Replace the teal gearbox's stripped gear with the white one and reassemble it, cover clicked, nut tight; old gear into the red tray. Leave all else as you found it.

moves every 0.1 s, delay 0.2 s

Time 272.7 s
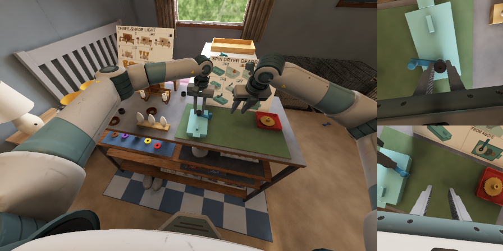C549 R563608367500594533600500500042e634568304 L518626384500600500402500521045e440560349

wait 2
L499489498500496500500
L498477498501491499500
L494465498502485498500
L488460497503481497500
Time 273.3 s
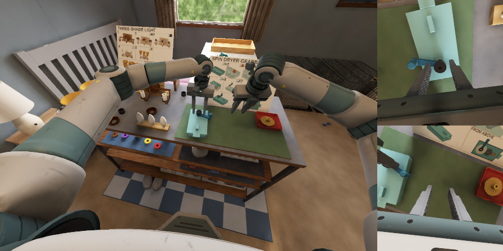C549 R563608367500594533600500500042e634568304 L518625384500600500402500518048e440560348

L478463496506479496500
L469470494508479495500
L463475493510479493500
L460479492511480493500
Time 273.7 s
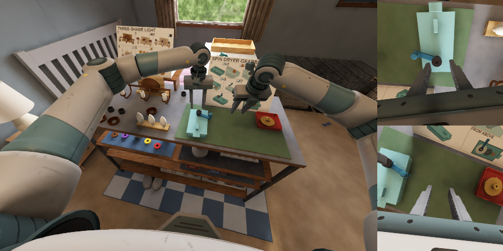C549 R563608367500594533600500500042e634568304 L514613383503600505400503498048e434553348

L459479492511480493500
L460480493511481493500
L464482493510483493500
L470486494508486494500
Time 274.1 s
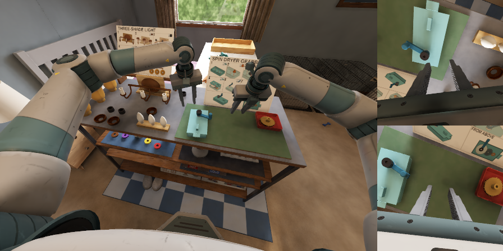C549 R563608367500594533600500500042e634568304 L502606381508598519404513477048e417550345

L480491495505491496500
hold
L496499499501498500500
hold
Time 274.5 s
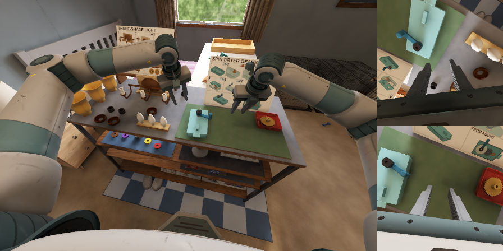C549 R563608367500594533600500500042e634568304 L493601380511595529409521464048e404549341

hold
hold
hold
hold
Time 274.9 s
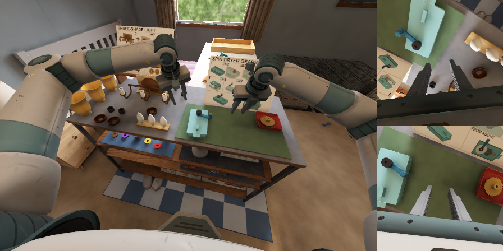C549 R563608367500594533600500500042e634568304 L492601380510595529409521463048e403549341

hold
hold
hold
hold
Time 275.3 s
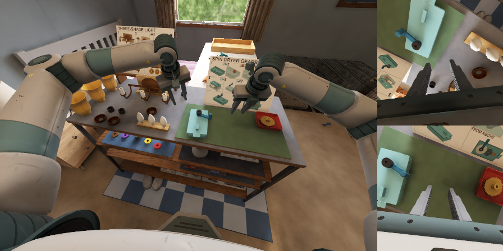C549 R563608367500594533600500500042e634568304 L492601380510595529409521463048e403549341

hold
hold
hold
hold
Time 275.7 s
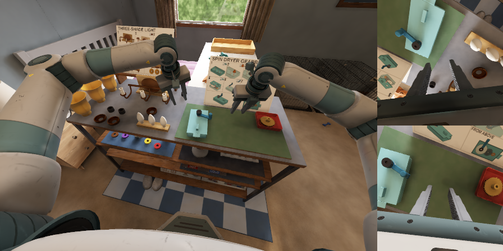C549 R563608367500594533600500500042e634568304 L492601380510595529409521463048e403549341

done
